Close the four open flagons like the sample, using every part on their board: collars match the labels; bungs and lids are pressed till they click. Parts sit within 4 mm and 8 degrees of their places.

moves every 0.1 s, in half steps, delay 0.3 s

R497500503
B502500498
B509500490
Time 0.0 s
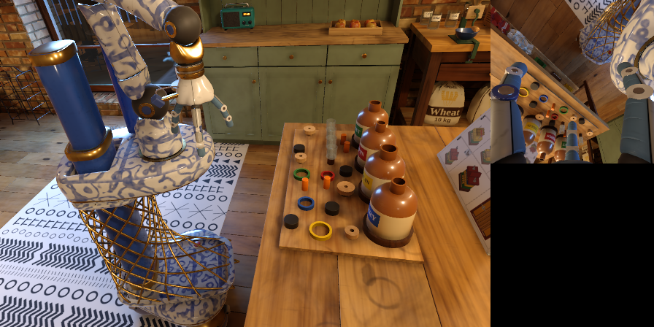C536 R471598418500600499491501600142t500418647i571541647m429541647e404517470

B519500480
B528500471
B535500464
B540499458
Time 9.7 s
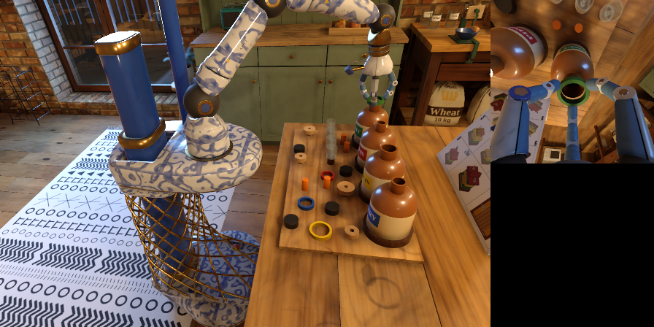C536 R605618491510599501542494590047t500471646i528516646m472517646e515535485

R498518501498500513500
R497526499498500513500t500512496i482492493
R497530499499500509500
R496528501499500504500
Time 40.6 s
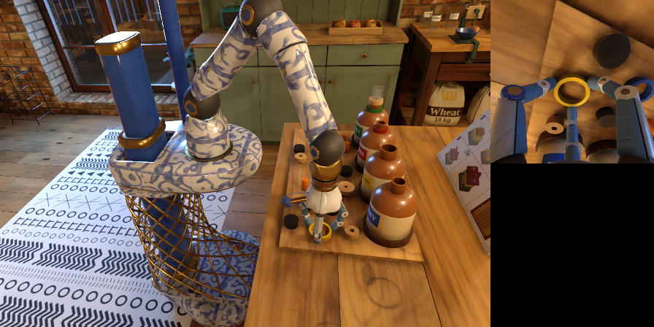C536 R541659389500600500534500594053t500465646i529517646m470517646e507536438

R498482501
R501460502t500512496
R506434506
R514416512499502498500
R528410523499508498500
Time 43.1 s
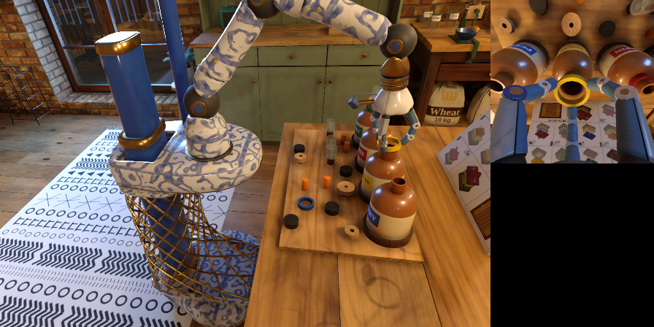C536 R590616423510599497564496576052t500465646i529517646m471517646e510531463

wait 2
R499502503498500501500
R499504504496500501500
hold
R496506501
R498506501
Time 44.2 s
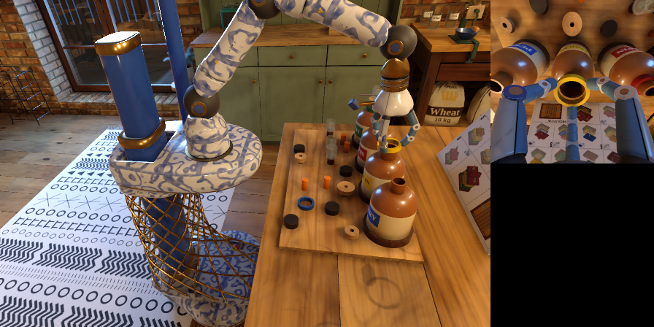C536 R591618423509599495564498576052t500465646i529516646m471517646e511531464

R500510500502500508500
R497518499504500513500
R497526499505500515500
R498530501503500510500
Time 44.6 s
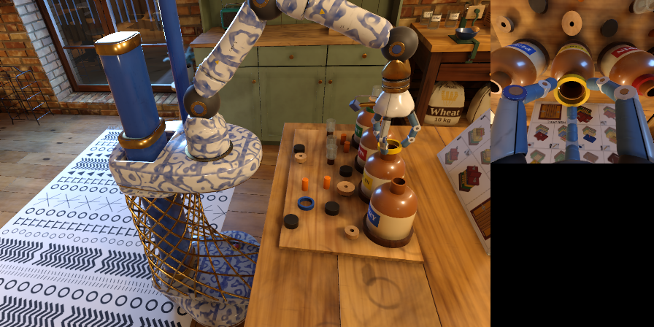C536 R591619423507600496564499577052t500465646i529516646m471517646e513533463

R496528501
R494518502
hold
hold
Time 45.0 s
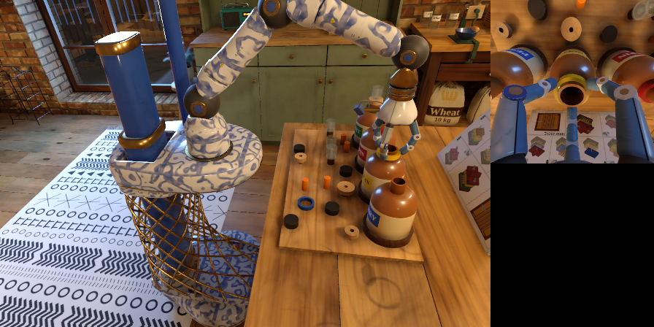C536 R591625423500600498564502577052t500465646i529516646m471517646e518537462

R496502501t500506498i493495498m507495498
R496500501t500501500i500500501m501500500
Rt500499500i501501500m499501500
R496500499t500499500i501501500m499501500
Rt500498500i502501500m498501500
R496496501i502501500
R496478501500496500500
R494458500500492500500i502501500m499501500
R483448499502488499500m499501500
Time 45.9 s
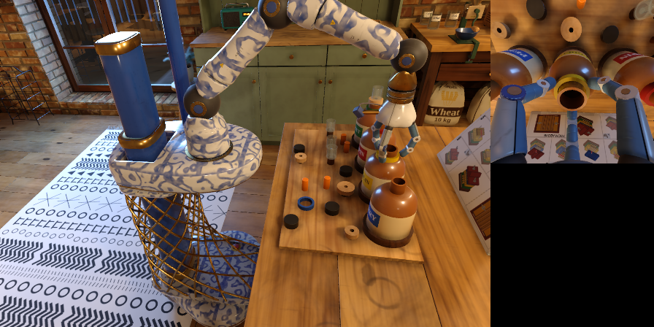C536 R591625423500600498564502577057t500462646i531518647m468518646e518537462

R468450498502488499500i501501500m499501500
R434472492500488500500t500499500i501501500
R406498488500486500500
R391518487500486500500e461474502
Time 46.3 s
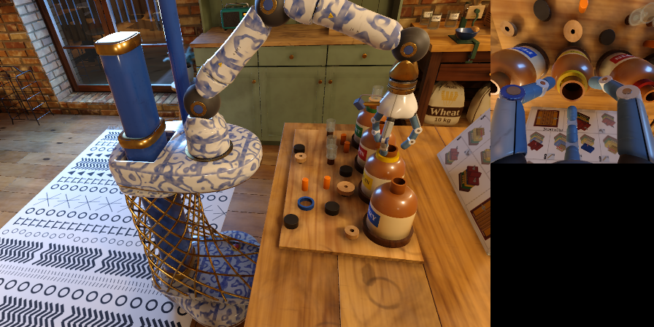C536 R589616423500600499559501581060t500462646i533519647m467519646e513533461

R388530485501486502500
R389540487501486502500
R393546486501486502500
R397556487501486502500
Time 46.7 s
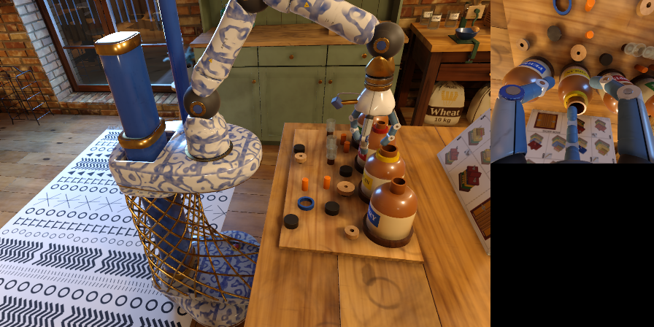C536 R571616421501600499551500586061t500461646i534519647m467519646e498524462

R406566488500488500500
R419578490500488500500
R434586492501490502500
R456594493499494503500
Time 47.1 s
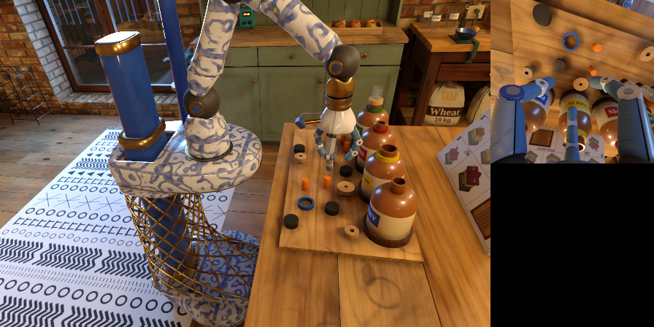C536 R549627418501600500542500591062t500461646i534519647m467519646e489520461

R473592496498496501500
R485570500
R492544501
R496520501
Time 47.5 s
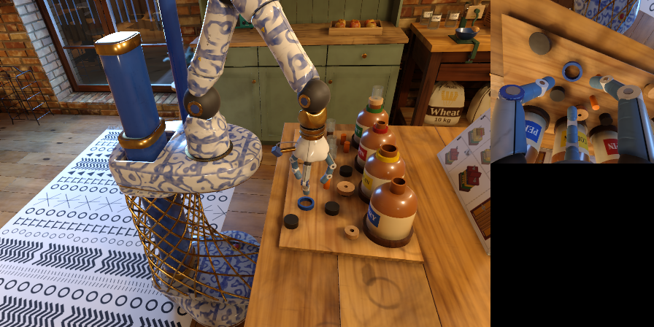C536 R537646416500600500536500593062t500461646i534519647m467519646e495523456

R498508501
hold
hold
R498510501t500502500i498499500m502499500
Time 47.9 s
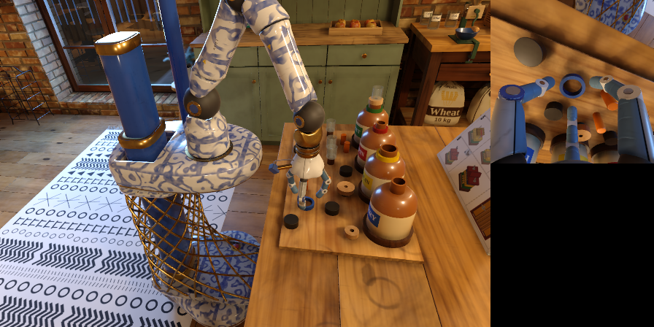C536 R536654416500600500535500594062t500461646i534519647m467519646e498525454

R500520500t500504500i496497500m504498500
R500524500t500504500
R500520500t500504500i496498500m504498500
Rt500504500i496498500m504498500
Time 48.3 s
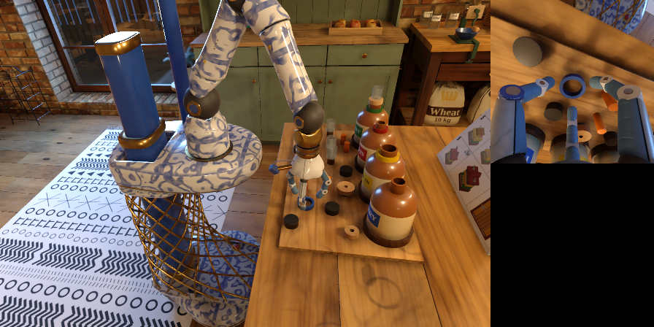C536 R536656416500600500536500593058t500463646i532519647m468518646e500526453

Rt500504500i496498500m504498500
Rt500504500i496498500m504498500
Rt500504500i496498500m504498500
Rt500501500i499500500m499500500
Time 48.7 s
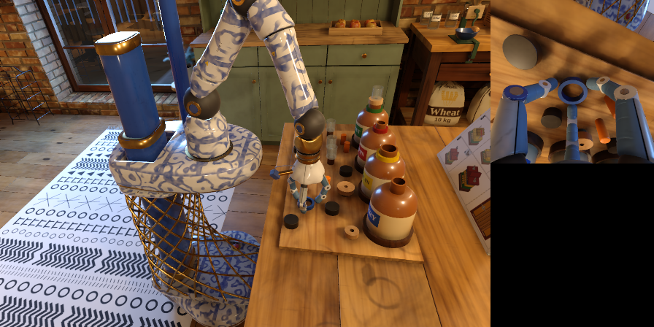C536 R537658416500600500535500594049t500467646i528516647m472516646e501527452

Rt500504499i494496498m506496498
Rt500509497i488493495m512493495
Rt500513495i483490492m518490492
Ri484491493m516491493
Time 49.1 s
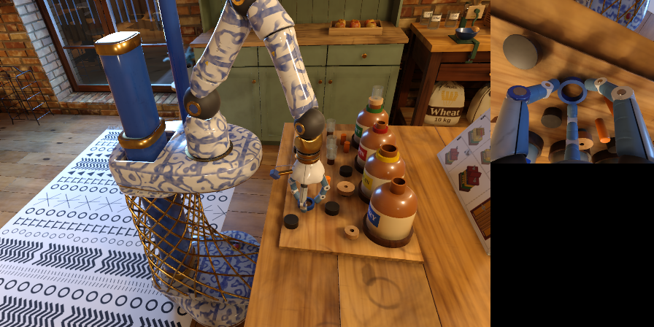C536 R537658416500600500535500593045t500469647i526515647m473515647e501527452

hold
R496498501
R496484499
R497462499e503498516
R501434497e489488525
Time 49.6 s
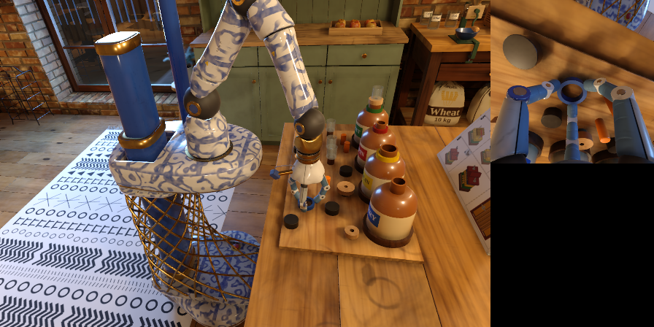C536 R536658416500600500536500593042t500471646i525514646m475515646e501527452

R507414496500502500500e479484526
R517406488499504498500
R527408481499506498500
R540416475499506498500
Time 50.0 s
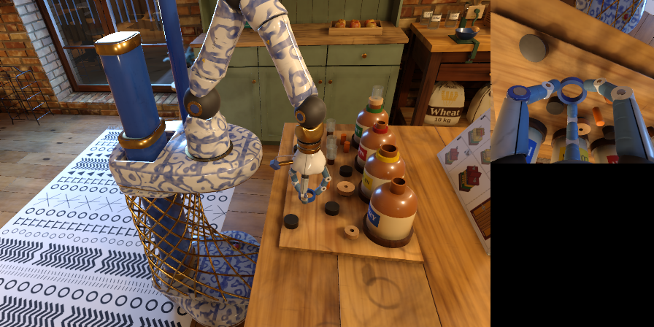C536 R538645416501600500536500593042t500471646i525514646m475515646e494522457

R553426468497508497500
R566438462497508497500
R575450457499508496500
R582462453498508494500
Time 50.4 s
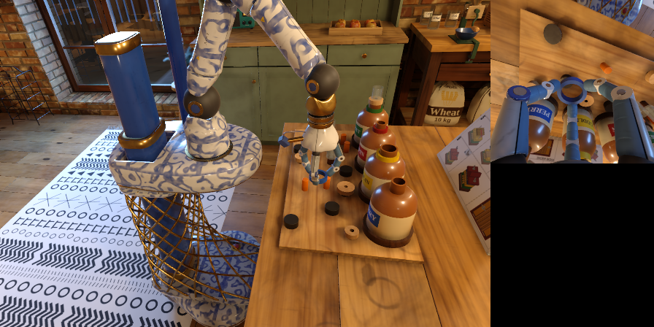C536 R546627410503600498540501592042t500471646i525514646m475515646e489520459

R585470450498510494500
R587476449498510494500
R587478449496508495500
R578484454496506493500
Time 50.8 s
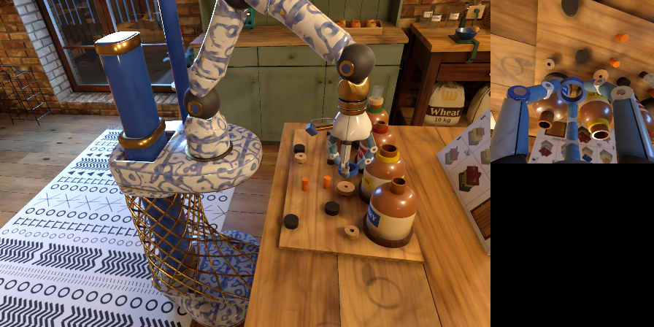C536 R563618401505600497546501589042t500471646i525514646m475515646e499525455

R566492462498506494500
R542504474499504496500
R519514488499502496500
R501512497
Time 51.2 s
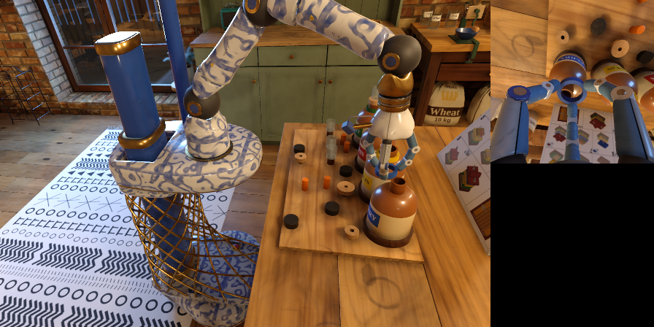C536 R581614391507600495550501586042t500471646i525514646m475515646e511535448

hold
hold
hold
R499506503497500499500e531528499
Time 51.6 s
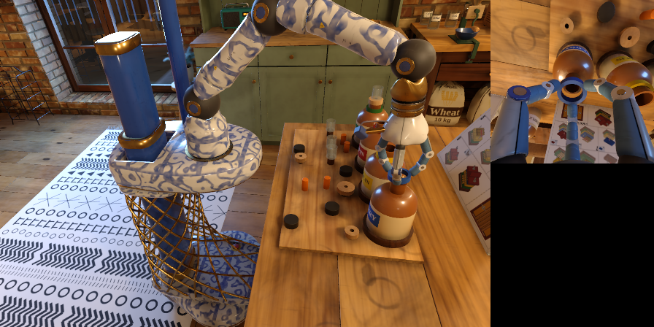C536 R583616389509599494551500586042t500471646i525514646m475515646e513537447

R501512502496500499500e532528502
R499512503i485492494m515490494
R498508501498502501500
R497504499
R499504498
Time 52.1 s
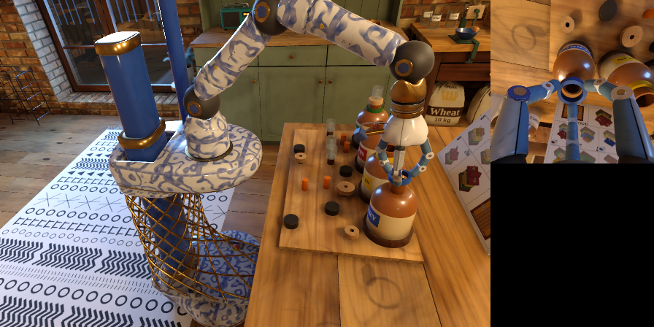C536 R584617389509599493551502586042t500471646i525514646m475515646e514537448

R497506499501500504500
R498510501504500507500
R498520501507500510500
R497526499508500512500
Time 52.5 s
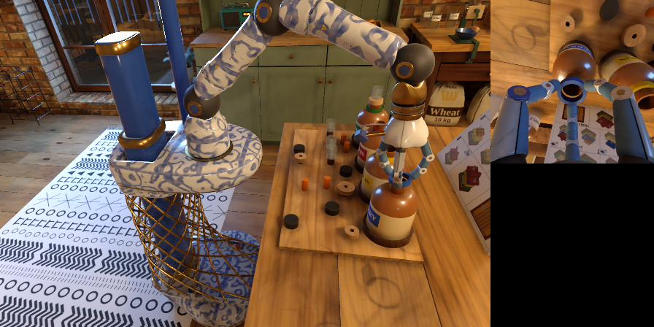C536 R584618389508599492552502586042t500471646i525514646m475514646e516539448

R496530499507500508500
R496528501
R494518502
hold
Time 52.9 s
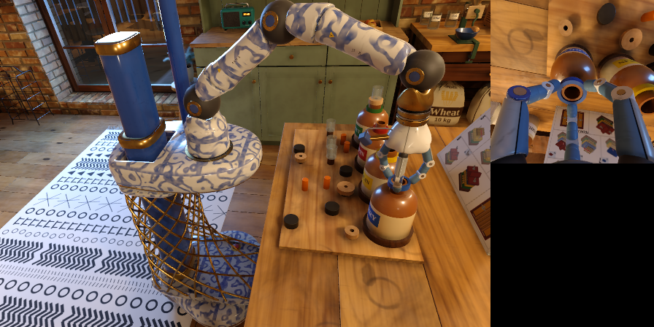C536 R584623389500600498551502586042t500471646i525514646m475514646e520544444

hold
hold
R496502501t500506498i493495497m508495497
R496500501t500499500i499500500m501500500
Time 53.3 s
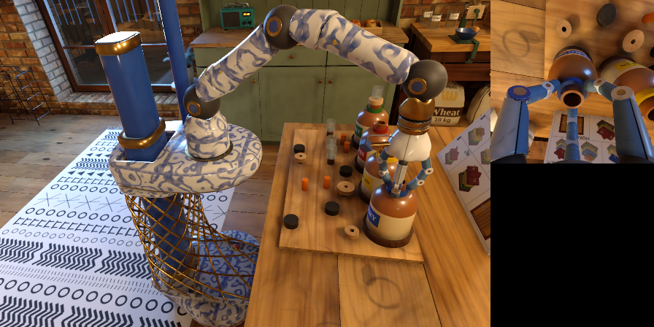C536 R584625389500600498552502586044t500469646i525515646m474515646e520545444

Ri501500500m499500500
R496500501t500499500i501501500m499501500
Rt500499500i501501500m498501500
R496496501t500499500
R494478502500510500500
R490460501500520500500i501501500
R468452498500528500500t500499500i502501500m499501500
R442456489500530500500
R422478485502532499500
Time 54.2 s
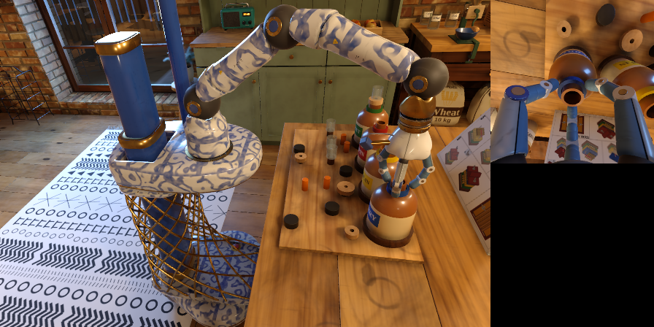C536 R584622389500600498556502583048t500468646i527516646m472516646e519544444

R415506483502534499500t500499500i501500500
R424540486502534499500
R440568490503532501500
R458592492501530502500
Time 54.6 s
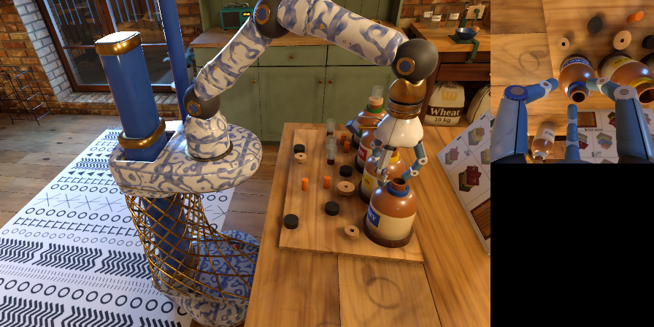C536 R572615386500600499573501569050t500467646i528517646m471517646e511536447

R471606495500528500500e546544485
R483610499500524500500
R492600501500518500500
R494574500
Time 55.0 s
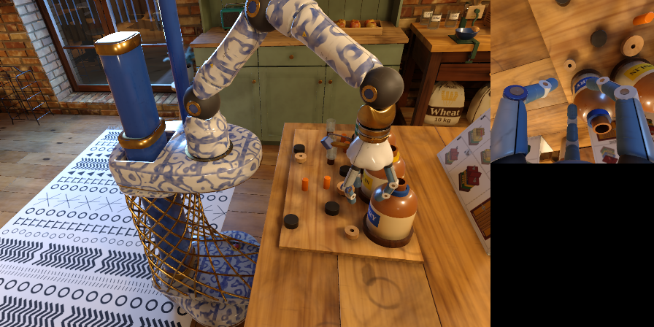C536 R561631384500600500587500550051t500466646i529517646m471517646e512537446

R496546501
R496520501
hold
R496500501
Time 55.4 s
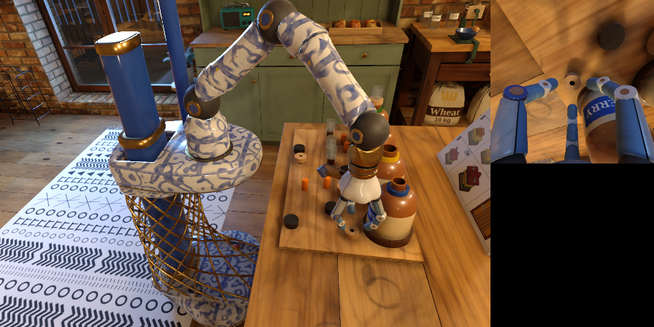C536 R560650384500600500591500541051t500466646i529517646m471517646e517543443

hold
R498502501t500502500i498499500m502499500
R496512501t500504500i496498500m504498500
R496524499
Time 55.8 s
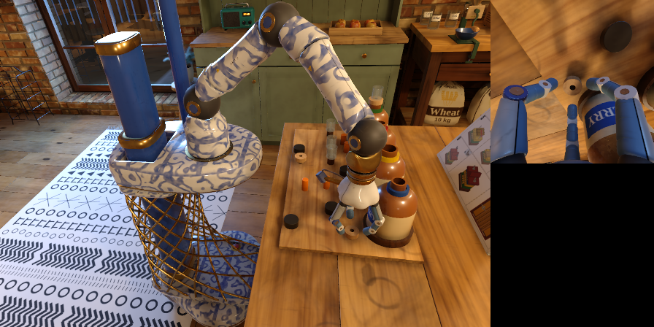C536 R560650384500600500591500541051t500466646i529517646m471517646e517543443

R496526499t500504500i496498500m504498500
R498520501t500504500i497498500m504498500
R499512503i497498500m504498500
Rt500504500i497498500m503498500
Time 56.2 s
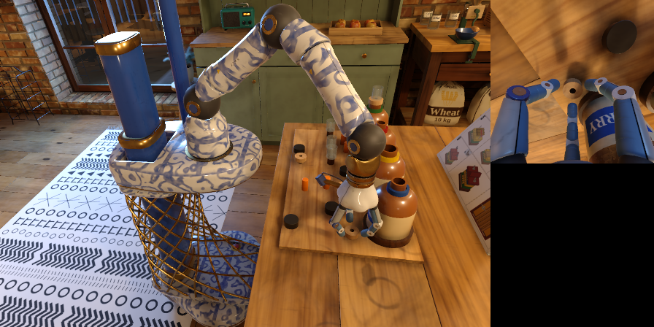C536 R559655384500600500591500541042t500471646i525514646m475515646e518544441

Rt500504500i497498500m503498500
Ri497498500m503498500
Rt500504500i496498500m504498500
Rt500504500i501500500m499500500
